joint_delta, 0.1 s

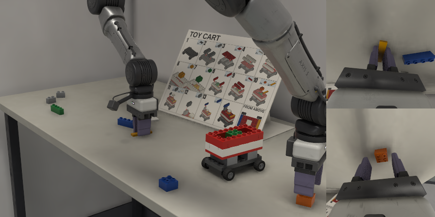R joints 55 17 -117 52 80 -41 -115, 497 -178 45, 0 0 -100, -30 -95 0, 52. L joints -32 22 -41 98 -7 -61 91, 46 147 14, 0 0 -100, -68 74 0, 15. Torso joints 589. Base. Camera 404 -1137 488, -21 93 -29, 97 22 0

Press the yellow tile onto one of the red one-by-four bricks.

L498501500506500496500485 B500500500
